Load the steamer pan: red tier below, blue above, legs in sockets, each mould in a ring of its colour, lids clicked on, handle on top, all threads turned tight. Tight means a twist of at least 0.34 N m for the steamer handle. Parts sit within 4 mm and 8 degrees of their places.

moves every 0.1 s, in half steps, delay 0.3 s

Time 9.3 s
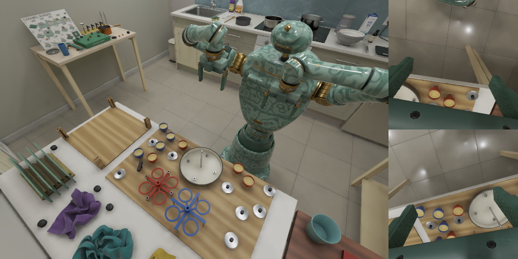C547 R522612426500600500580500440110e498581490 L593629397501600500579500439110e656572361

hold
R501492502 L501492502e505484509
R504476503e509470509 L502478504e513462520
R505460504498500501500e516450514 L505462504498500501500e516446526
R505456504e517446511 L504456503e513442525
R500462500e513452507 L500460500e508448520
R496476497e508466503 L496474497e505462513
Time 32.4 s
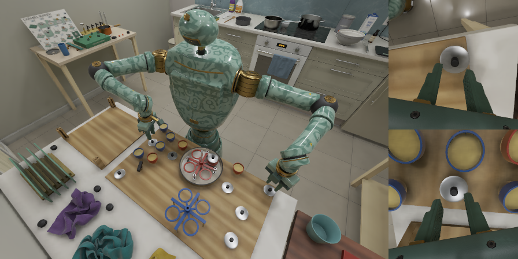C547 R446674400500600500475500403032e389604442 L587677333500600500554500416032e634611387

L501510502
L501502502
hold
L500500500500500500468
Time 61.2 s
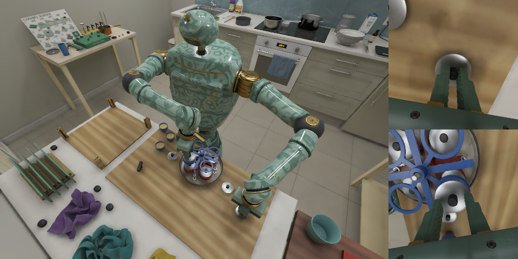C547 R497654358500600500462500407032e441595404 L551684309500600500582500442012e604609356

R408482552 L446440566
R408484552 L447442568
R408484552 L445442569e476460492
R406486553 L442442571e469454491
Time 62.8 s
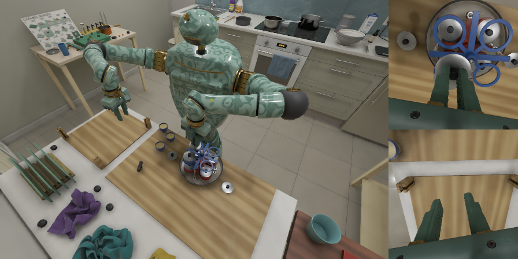C547 R418637399500600500463500407032e384587463 L501646368500600499582499442012e572579352

R470494516 L440544571
L439544570
R498498501 L439544570
L442544566
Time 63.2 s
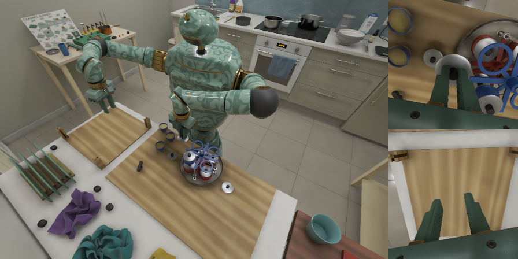C547 R402635408500600500463500407032e382589477 L488655384501600499582499442012e550579354

R501500502 L452542554
L466532535
L484520517
hold
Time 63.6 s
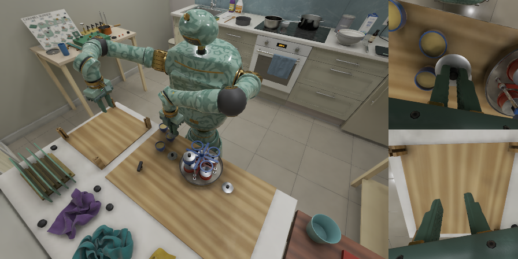C547 R400634408500600501462500407032e382589478 L474665400501600499582499442012e529583360

L498500501
hold
hold
L502510504
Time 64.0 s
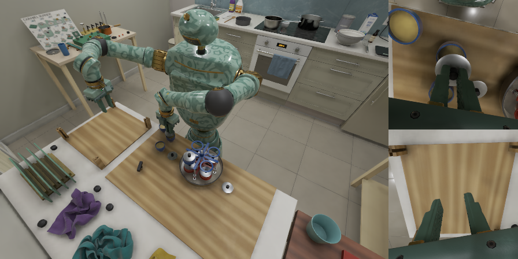C547 R400634408500600501462500407032e382589478 L470669405500600500582500442012e523586363

L502520508
L500526509
L497528508
L501526506
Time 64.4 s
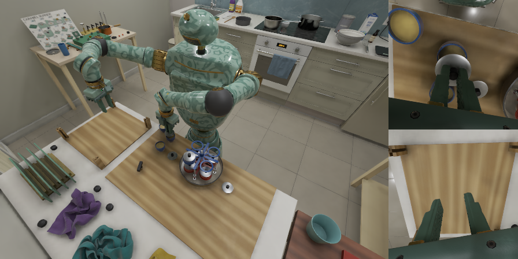C547 R400634408500600501462500407032e381589478 L470670405500600500582500442012e522587363

L501522502
L500518500
L500522500
hold
